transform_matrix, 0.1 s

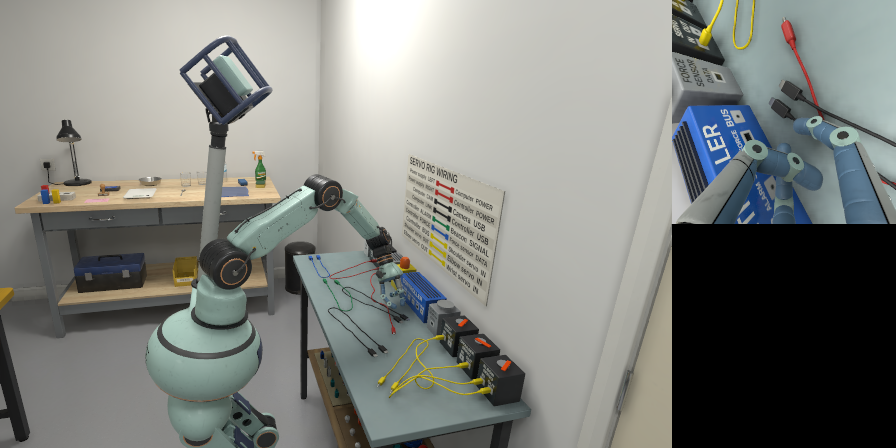R 576 95 41, 19 -57 -80, -25 76 -60, 31, tips 0 28 103, 18 10 147, -18 11 146. Base. Camera -16 -1162 795, 25 92 -32, 97 -25 3
matrix: -0.950 -0.252 0.186 0.576 -0.313 0.763 -0.566 0.095 0.001 -0.596 -0.803 0.041; gripper: 0.031; thumb: 0.000 0.028 0.103; index: 0.018 0.010 0.147; middle: -0.018 0.011 0.146
base: 0.000 0.000 0.000

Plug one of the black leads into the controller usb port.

matrix: -0.947 -0.258 0.191 0.574 -0.321 0.760 -0.564 0.084 0.001 -0.596 -0.803 0.038; index: 0.019 0.010 0.147
